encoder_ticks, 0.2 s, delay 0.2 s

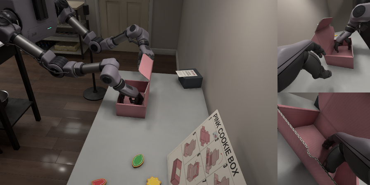R joints 47 -11 58 10 -72 -30, 705 -107 817, 1 0 -100, 82 58 1, 71, tips 14 3 124, 24 88 125, 5 88 125, -11 40 65, -27 38 59. L joints 44 3 78 49 -84 -22, 674 123 919, 0 -47 -88, -76 57 -31, 57, tips 15 -11 125, 24 -83 125, 5 -83 125, -11 -40 66, -27 -38 59. Torso joints 438. Base. Camera 1084 -941 1506, -31 77 -56, 92 39 2
2587,1921,2704,2161,1225,1710,71,14,3,124,24,88,125,5,88,125,-11,40,65,-27,38,59,2547,2077,2937,2606,1095,1802,57,15,-11,125,24,-83,125,5,-83,125,-11,-40,66,-27,-38,59,438,0,0,2048

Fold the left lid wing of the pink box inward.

2568,1921,2713,2166,1234,1706,67,15,6,124,24,88,125,5,88,125,-11,40,65,-27,38,59,2571,2127,2872,2680,1167,1934,58,15,-10,125,24,-83,125,5,-84,125,-11,-40,65,-27,-38,59,437,0,0,2048
